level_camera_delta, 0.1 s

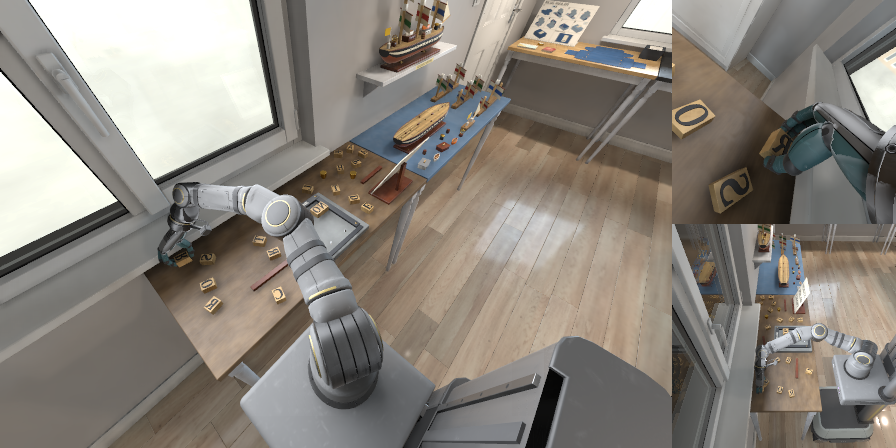R -456 639 411, -1 100 0, -80 0 -61, 34, tips 13 16 105, 18 62 105, 3 63 105. Base. Head -48 50. Camera 699, 0 76 65, 100 0 0

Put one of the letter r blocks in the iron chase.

R564483534500528500484t501514497i500491499m500495499 E500500
